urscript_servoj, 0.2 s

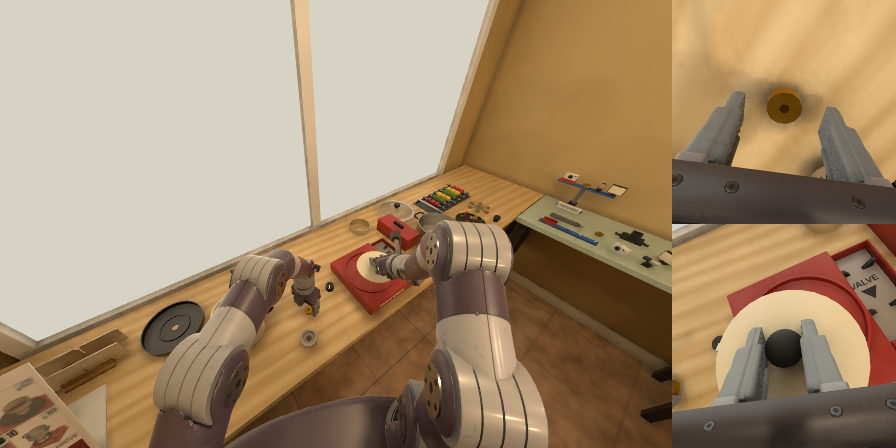R joints 21 0 50 102 129 28 28, 511 -280 214, 76 9 -64, 11 -99 -1, 31. L joints -25 52 24 66 0 38 158, 494 -18 34, -1 0 -100, -73 -68 0, 66. Torso joints 705. Base. Camera 26 -21 812, 75 -17 -63, -22 -98 0
servoj([0.3752, -0.0050, 0.8795, 1.7814, 2.2596, 0.4858, 0.4955]) # right
rq_move(171) # right
servoj([-0.4442, 0.9050, 0.4243, 1.1500, 0.0009, 0.6711, 2.7642]) # left
rq_move(76) # left
set_torso([0.705])
set_base([0.000, 0.000, 0.0000])

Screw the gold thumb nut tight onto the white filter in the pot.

servoj([0.3756, -0.0068, 0.8797, 1.7828, 2.2596, 0.4867, 0.4950]) # right
rq_move(255) # right
servoj([-0.4456, 0.9409, 0.4312, 1.1313, -0.0012, 0.6425, 2.7873]) # left
rq_move(79) # left
